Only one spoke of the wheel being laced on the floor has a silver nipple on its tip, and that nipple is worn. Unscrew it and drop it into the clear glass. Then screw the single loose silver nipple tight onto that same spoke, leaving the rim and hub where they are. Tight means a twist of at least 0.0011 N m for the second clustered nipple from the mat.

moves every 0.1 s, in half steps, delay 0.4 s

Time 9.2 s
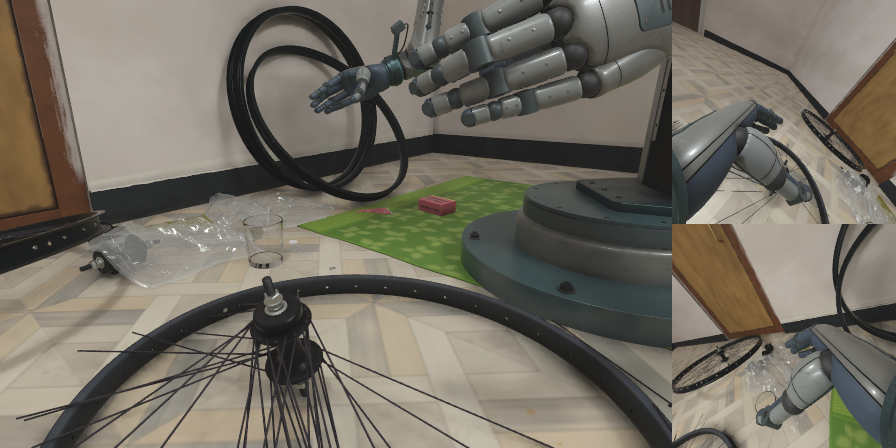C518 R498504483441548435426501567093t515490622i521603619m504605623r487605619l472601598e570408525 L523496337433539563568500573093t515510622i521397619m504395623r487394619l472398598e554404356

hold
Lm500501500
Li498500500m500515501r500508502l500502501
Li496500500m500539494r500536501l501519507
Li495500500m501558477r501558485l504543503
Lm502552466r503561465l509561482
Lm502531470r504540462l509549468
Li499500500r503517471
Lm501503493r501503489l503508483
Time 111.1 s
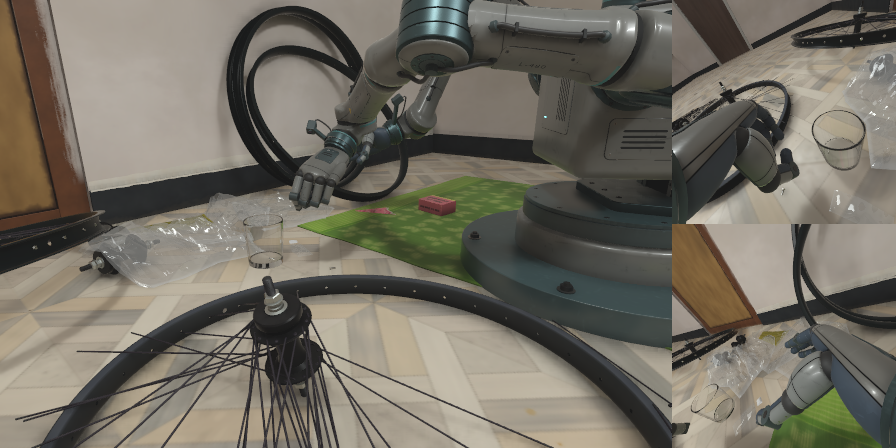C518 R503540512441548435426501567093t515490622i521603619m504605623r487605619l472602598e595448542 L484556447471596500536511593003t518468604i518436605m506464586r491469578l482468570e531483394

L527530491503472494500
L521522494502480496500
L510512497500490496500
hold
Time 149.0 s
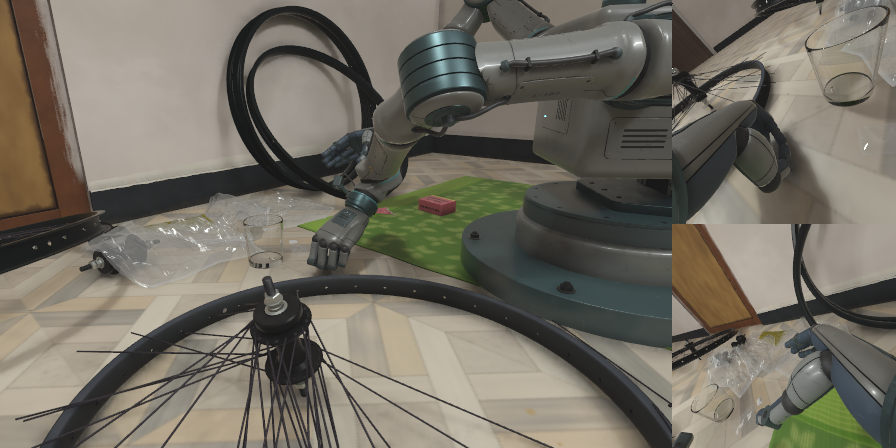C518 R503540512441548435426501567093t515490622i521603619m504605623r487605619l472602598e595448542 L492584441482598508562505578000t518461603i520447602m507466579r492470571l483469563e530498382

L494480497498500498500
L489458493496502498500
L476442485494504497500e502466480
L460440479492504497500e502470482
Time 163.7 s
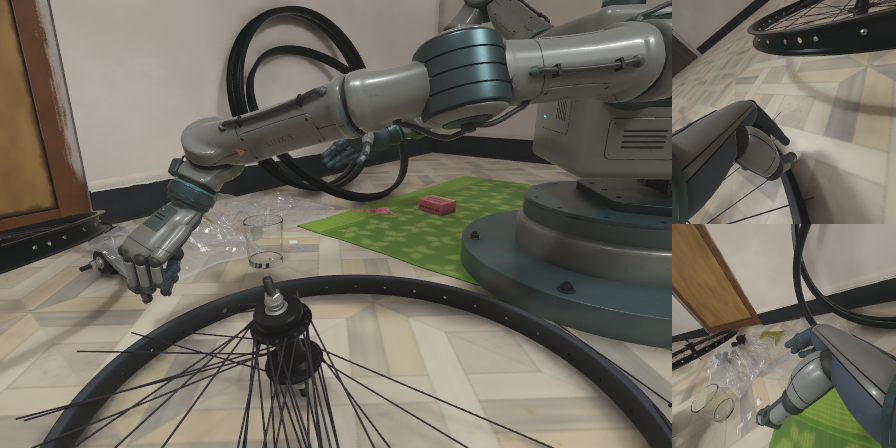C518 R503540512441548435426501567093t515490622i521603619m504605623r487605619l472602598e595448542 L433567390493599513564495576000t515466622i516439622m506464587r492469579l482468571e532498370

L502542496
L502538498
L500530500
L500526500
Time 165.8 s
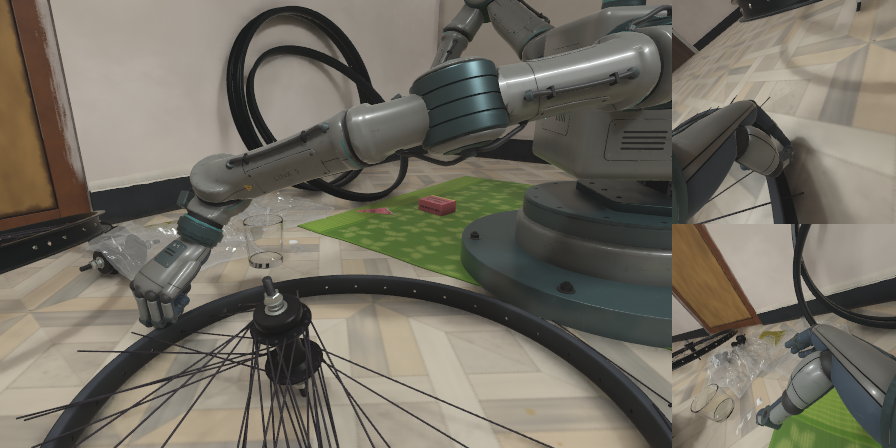C518 R503540512441548435426501567093t515490622i521603619m504605623r487605619l472602598e595448542 L435579391493599513564495576000t517456618i517445620m506464585r492469576l482469569e532505372

L495506489t498511504l499498505
L495506487m500499503r500499503
L493500489i499493501m500500502r500500501l500499502
L494492495i498490501m500500501
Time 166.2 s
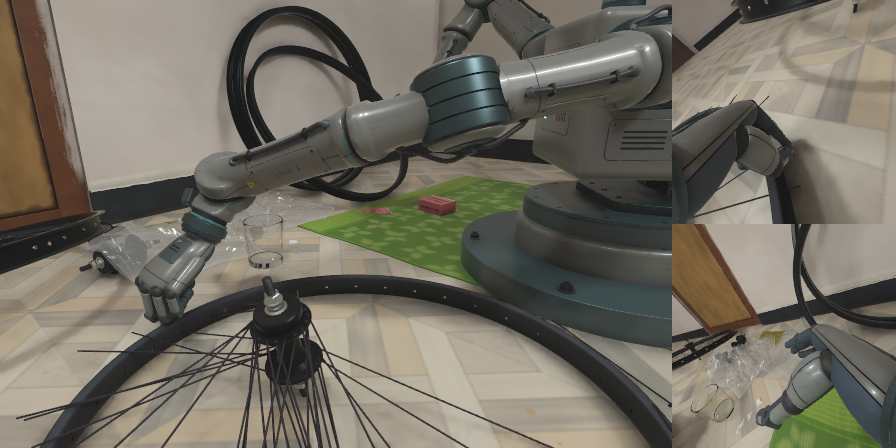C518 R503540512441548435426501567093t515490622i521603619m504605623r487605619l472602598e595448542 L435579392493599513564495576000t516458619i517444621m506465584r492470574l483469565e532504371

L501488506i498489502
L508492515i498491502
L509500513i500500501
L506508505i500503500
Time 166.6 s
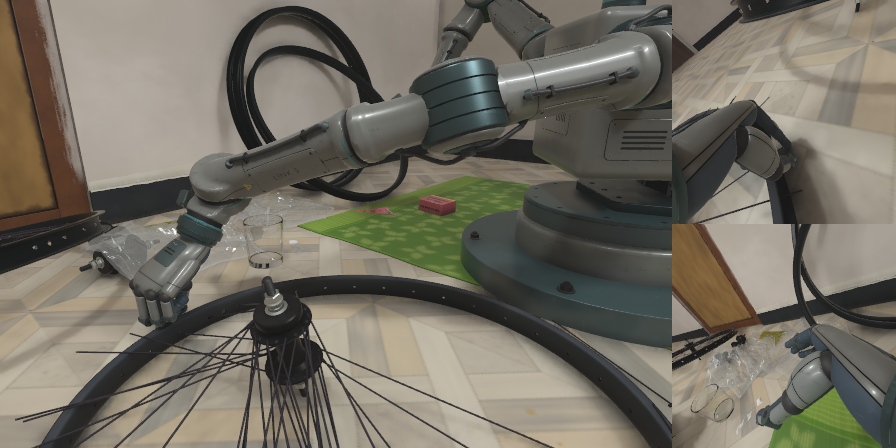C518 R503540512441548435426501567093t515490622i521603619m504605623r487605619l472602598e595448542 L434579390493599513564495576000t515467622i517445621m506464587r491469578l482468569e532505372

L500510496
L497508492i500502500
L497510490i500502500
L495508489
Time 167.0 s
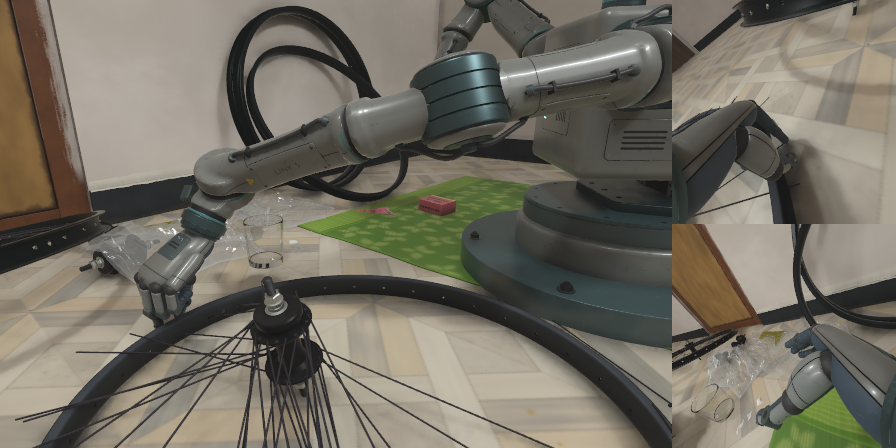C518 R503540512441548435426501567093t515490622i521603619m504605623r487605619l472602598e595448542 L435578392493599513564495576002t515467622i515435623m506464587r491469578l482467570e532504371

L495500493
L496492500
L503488510i500499500
L508490517
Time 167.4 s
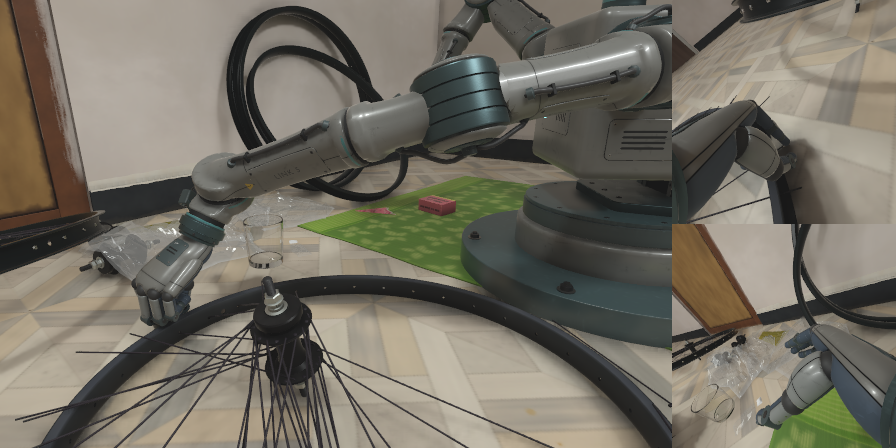C518 R503540512441548435426500567093t515490622i521603619m504605623r487605619l472602598e595448542 L435580390492599513564495576000t515467622i516440622m506464587r491469578l482467570e532505371

L507500513
L504508504
L500510496
L497508490
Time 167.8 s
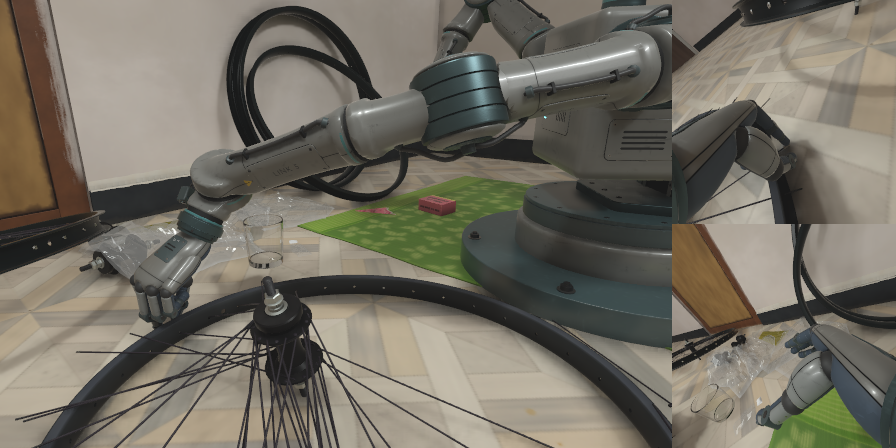C518 R503540512441548435426501567093t515490622i521603619m504605623r487605619l472602598e595448542 L435578391493599513564495576001t515467622i516439622m506464587r491469578l482467570e532504372

L495508489
L495506489
L495498489i499494501
L495490493i499492501
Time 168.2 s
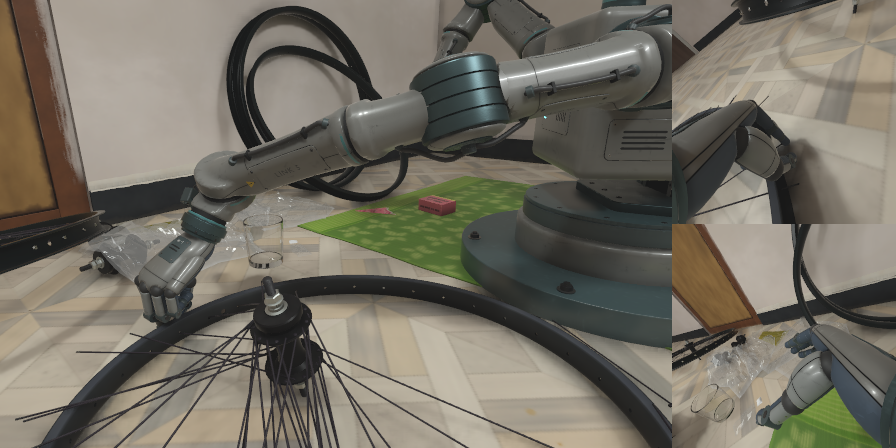C518 R503540512441548435426501567093t515490622i521603619m504605623r487605619l472602598e595448542 L435579392493599513564495576000t515467622i516440622m506464587r491469578l482467570e532504372

L501486506i498491502
L506490515i498490502
L507502513i500498500
L506510505i500502500
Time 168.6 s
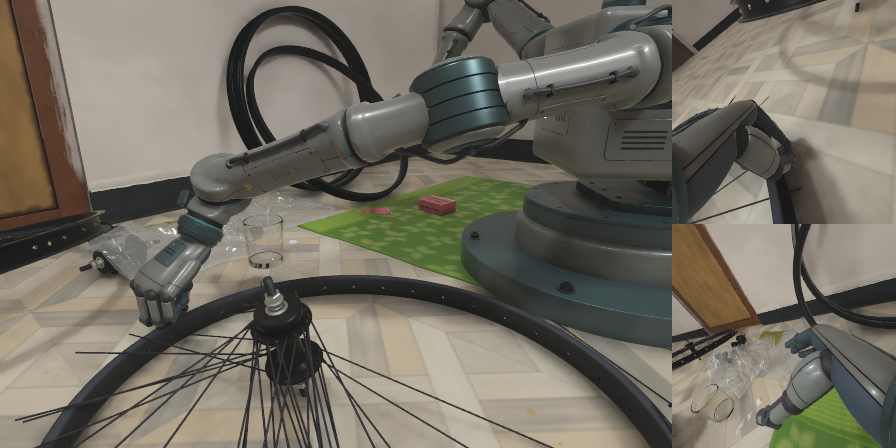C518 R503540512441548435426501567093t515490622i521603619m504605623r487605619l472602598e595448542 L434579390493599513565495576000t515467622i517444621m506464587r491469578l482467570e532505372

L500508498
L497506492i500502500
L495508489i500501500
L495508487
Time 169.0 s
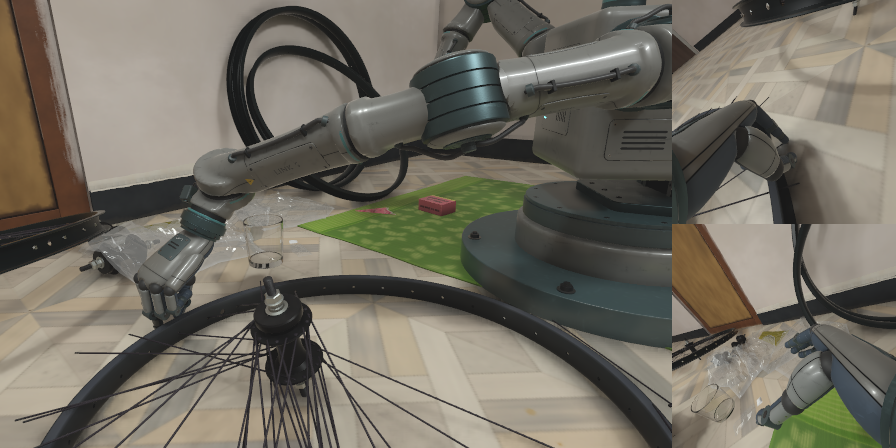C518 R503540512441548435426501567093t515490622i521603619m504605623r487605619l472602598e595448542 L435578392493599513564495576002t515467622i515435622m506464587r491469578l482467570e532504372

L495504487i499497501
L495500489i499494501
L495500491i499491502
Li498489502
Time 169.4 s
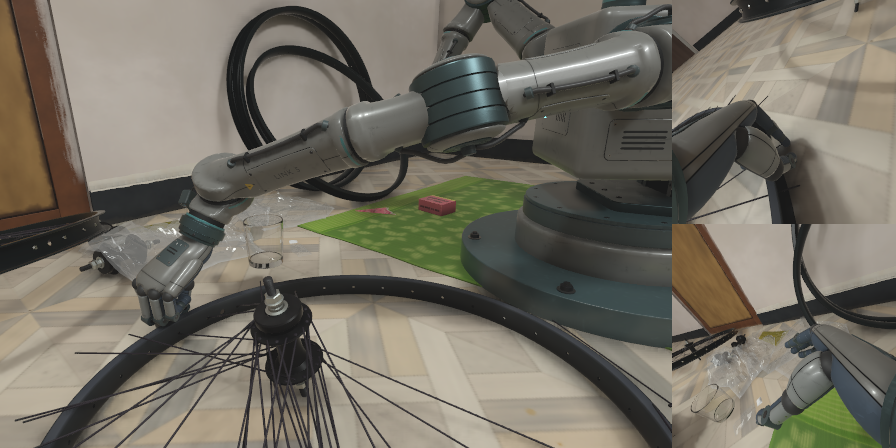C518 R503540512441548435426501567093t515490622i521603619m504605623r487605619l472602598e595448542 L435580391493599513564495576000t515467622i516442621m506464587r491469578l482467570e532505372

Li498488502
Li498487502
Li498486502
L500500498i498485502
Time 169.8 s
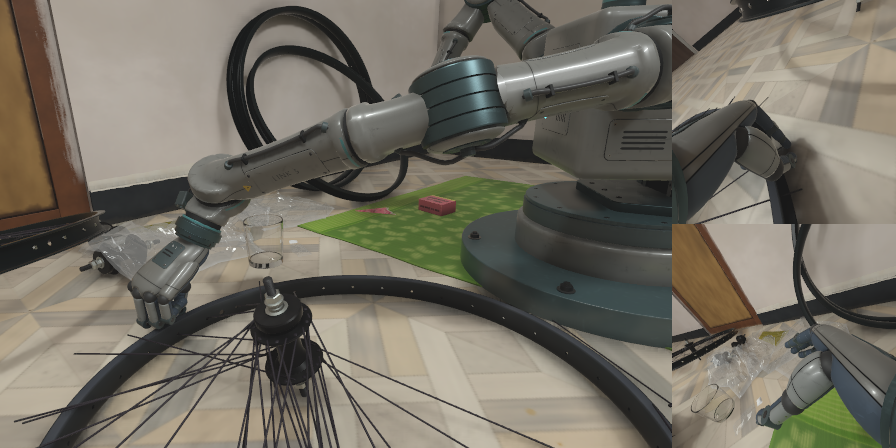C518 R503540512441548435426501567093t515490622i521603619m504605623r487605619l472602598e595448542 L434580389493599513565495576000t515467622i517445621m506464587r491469578l482467570e532505372

L504500502i498485502
L504500504i498485502
L504500504
L503498506
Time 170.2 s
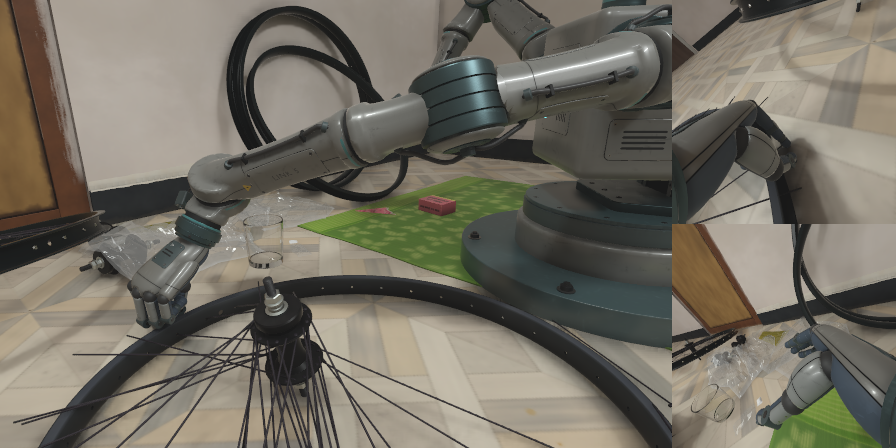C518 R503540512441548435426501567093t515490622i521603619m504605623r487605619l472602598e595448542 L434580390493599513565495576000t515467622i516443621m506464587r491469578l482467570e532505372

L502490504
L496486500
L489488489i499495500
L488498483i501505499
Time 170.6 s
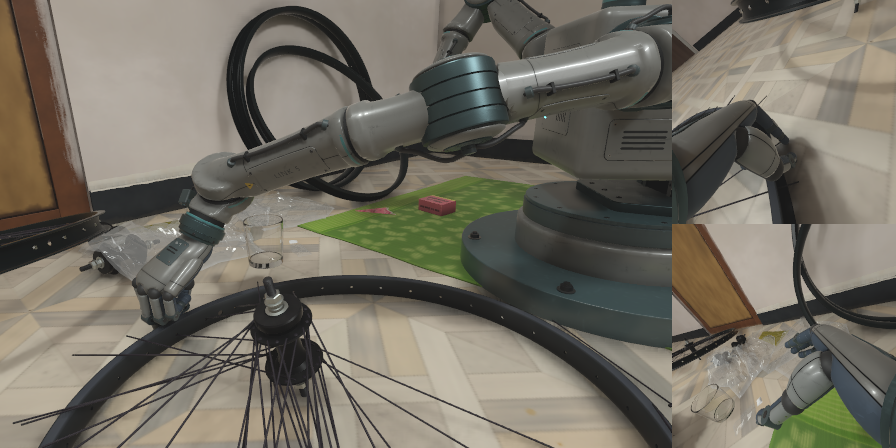C518 R503540512441548435426501567093t515490622i521603619m504605623r487605619l472602598e595448542 L435579391493599513564495576002t515467622i515436622m506464587r491469578l482467570e532504372

L490508481i501509499
L494512483i501508499
L499508492i500505500
hold
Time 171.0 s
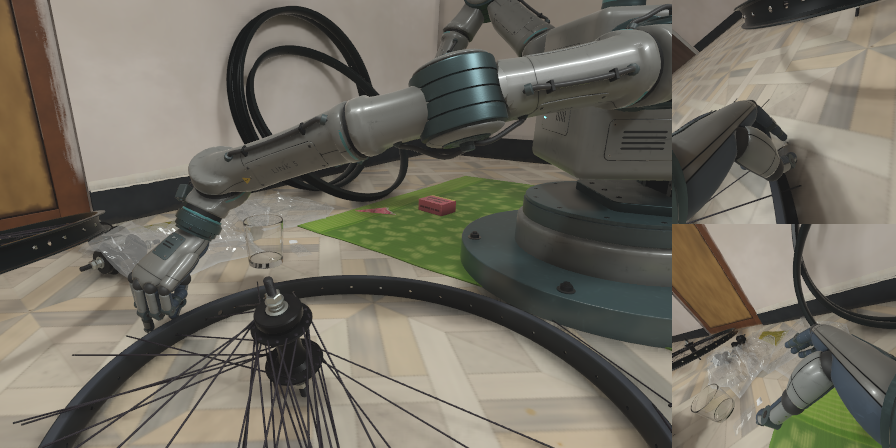C518 R503540512441548435426501567093t515490622i521603619m504605623r487605619l472602598e595448542 L434577390493599513564495576006t515467622i514428623m506464587r491469578l482467570e532503372

Li500501500
hold
L500496502
L503492508
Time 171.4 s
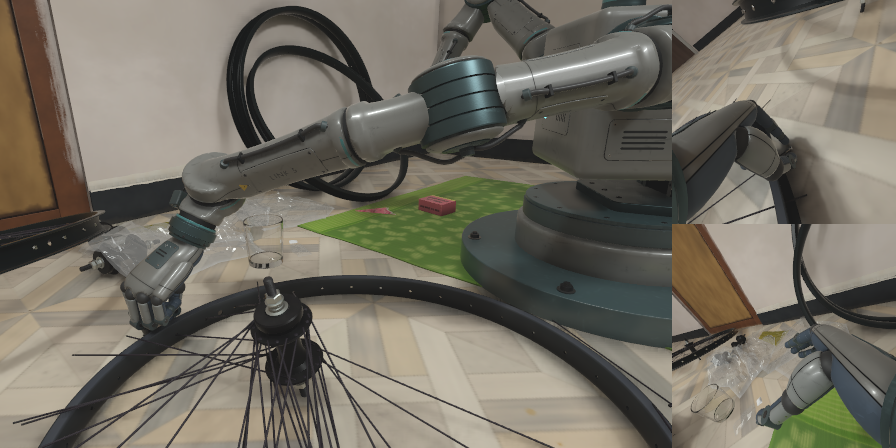C518 R503540512441548435426501567093t515490622i521603619m504605623r487605619l472602598e595448542 L433579387493599513564495576001t515467622i516437622m506464587r491469578l482467570e532505373

L505492513
L505500509
L504508500
L502510496
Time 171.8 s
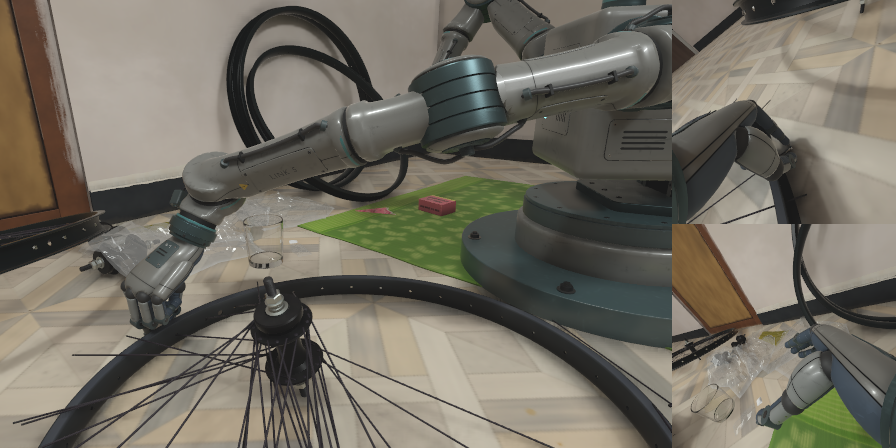C518 R503540512441548435426501567093t515490622i521603619m504605623r487605619l472602598e595448542 L433578388493599513564495576001t515467622i516438622m506464587r491469578l482467570e532505373

L498510496
L499508494
L499504494
L495496493i500501500
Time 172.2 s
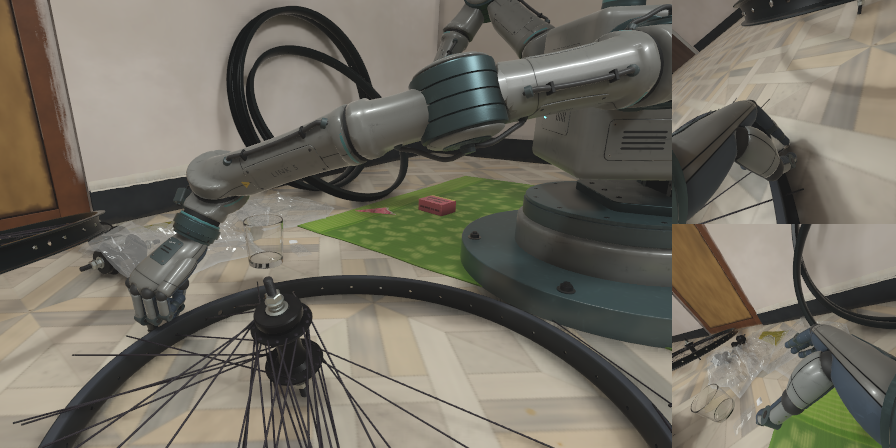C518 R503540512441548435426501567093t515490622i521603619m504605623r487605619l472602598e595448542 L434579389493599513564495576001t515467622i516438622m506464587r491469578l482467570e532504372

L494488499
L501486508
L505492513
L505502507
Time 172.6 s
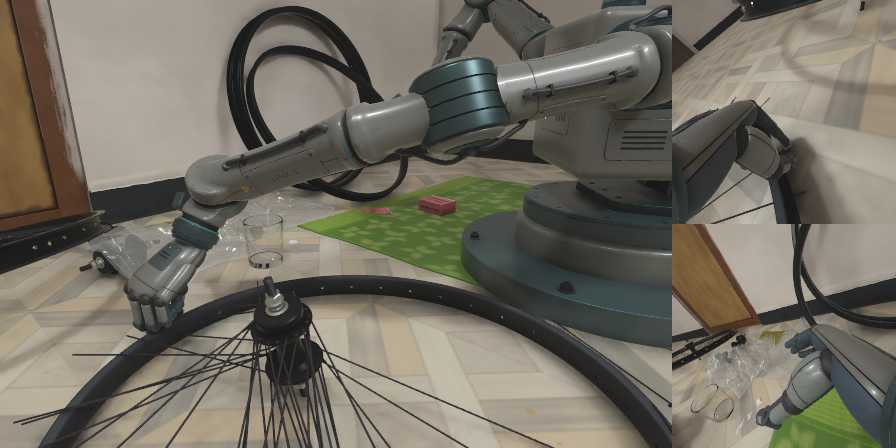C518 R503540512441548435426501567093t515490622i521603619m504605623r487605619l472602598e595448542 L433580388493599513564495576001t515467622i516438622m506464587r491469578l482467570e532505372

L504508500
L500510496
L498508496
L498508496
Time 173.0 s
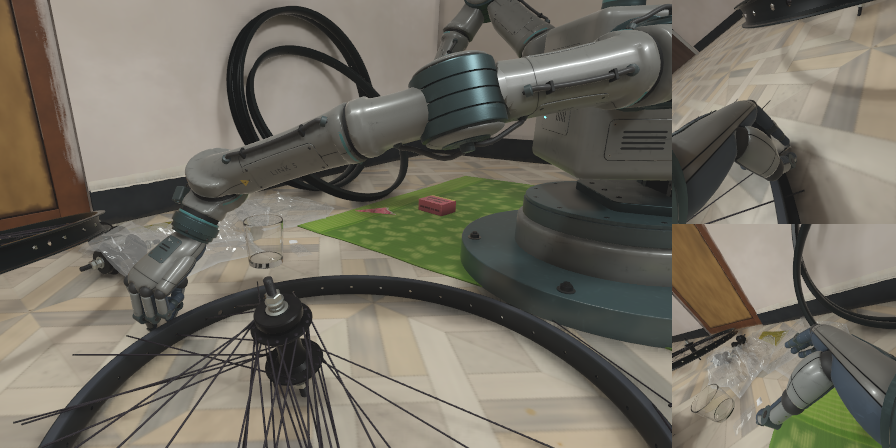C518 R503540512441548435426501567093t515490622i521603619m504605623r487605619l472602598e595448542 L433578389493599513564495576001t515467622i516438622m506464587r491469578l482467570e532504372

L497506494
L495502491
L495496493
hold
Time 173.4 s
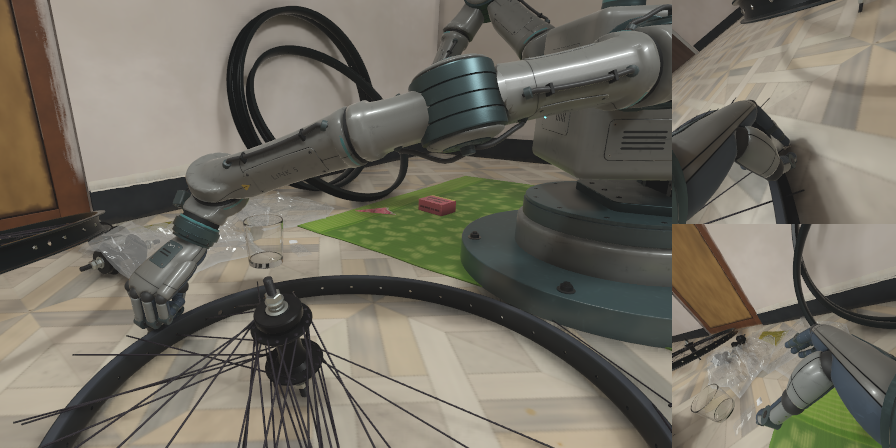C518 R503540512441548435426501567093t515490622i521603619m504605623r487605619l472602598e595448542 L433579388493599513564495576001t515467622i516438622m506464587r491469578l482467570e532505372

hold
hold
L503492508
L508486517
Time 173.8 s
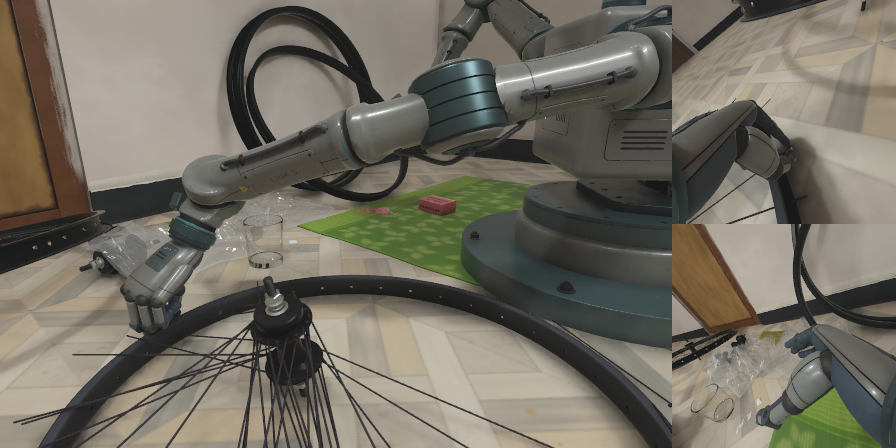C518 R503540512441548435426501567093t515490622i521603619m504605623r487605619l472602598e595448542 L433580387493599513564495576001t515467622i516438622m506464587r491469578l482467570e532505373

L507492513
L504506504
L502510500
L500508496
L499508492
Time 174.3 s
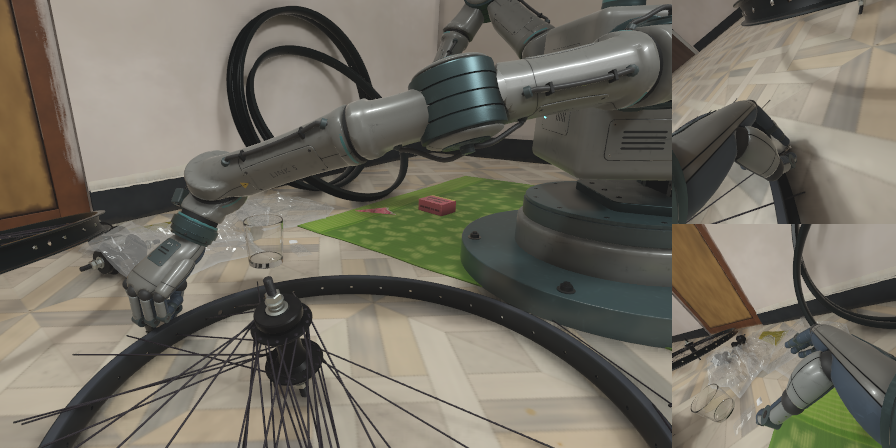C518 R503540512441548435426501567093t515490622i521603619m504605623r487605619l472602598e595448542 L433578389492599513564495576001t515467622i516438622m506464587r491469578l482467570e532504372

L497508492
L495500493
L494490497
L499486506
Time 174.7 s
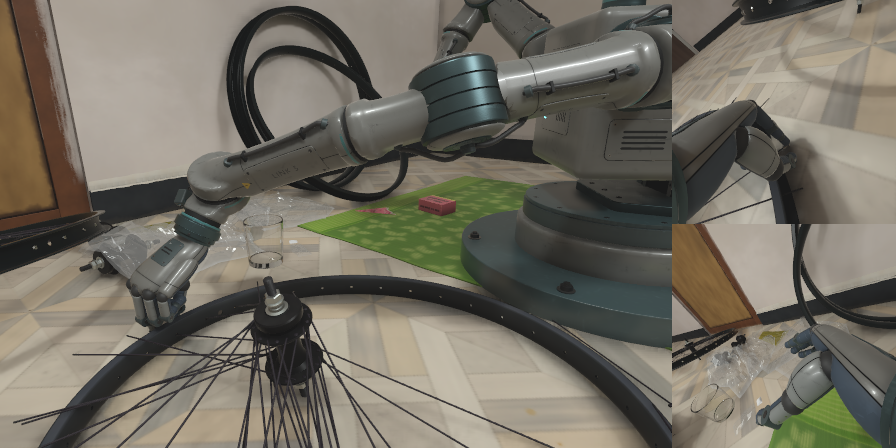C518 R503540512441548435426501567093t515490622i521603619m504605623r487605619l472602598e595448542 L434579389493599513564495576001t515467622i516439622m506464587r491469578l482467570e532504372

L505488513
L507498511
L504508502
L500510498
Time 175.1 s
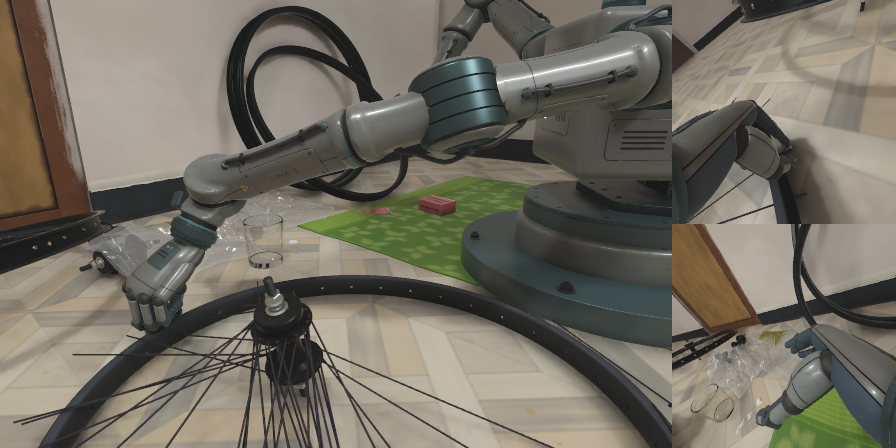C518 R503540512441548435426501567093t515490622i521603619m504605623r487605619l472602598e595448542 L433579388493599513564495576001t515467622i516438622m506464587r491469578l482467570e532505373

L498508496
L499508494
L499508492
L497500494
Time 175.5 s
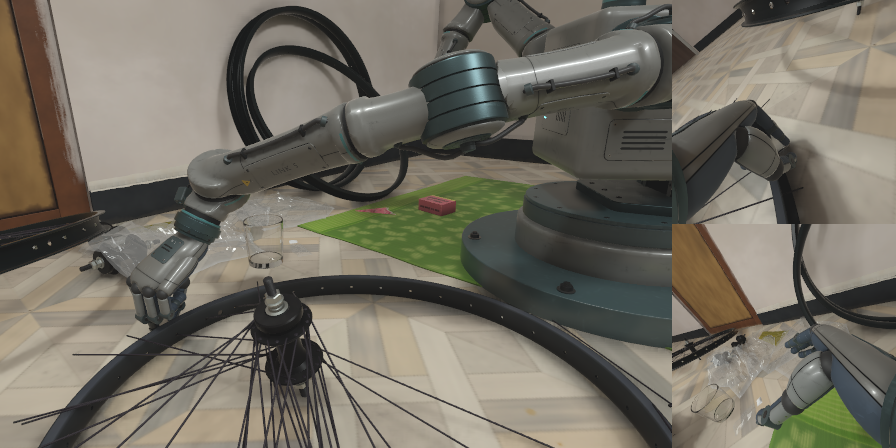C518 R503540512441548435426501567093t515490622i521603619m504605623r487605619l472602598e595448542 L434578389493599513564495576001t515467622i516438622m506464587r491469578l482467570e532504372

L494490497
L497484506
L505488513e501500494
L507500509
